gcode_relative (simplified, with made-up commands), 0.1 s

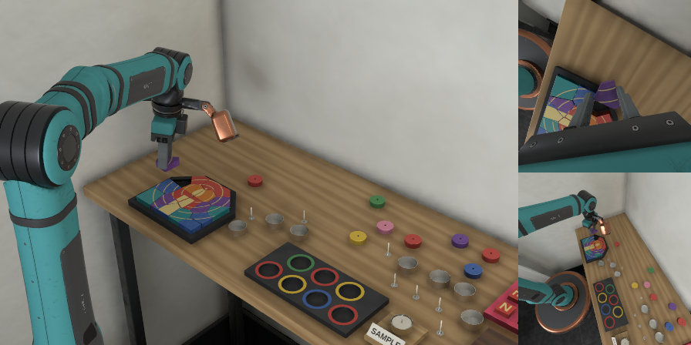R 538 279 69, -8 11 -99, 80 60 0, 42. Camera -423 -929 992, 61 58 -54, 67 -74 -3

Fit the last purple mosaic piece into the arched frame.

G91 G1 X1.0 Y-3.1 Z-0.1 A-0.1 B0.0 C7.9 S31.4
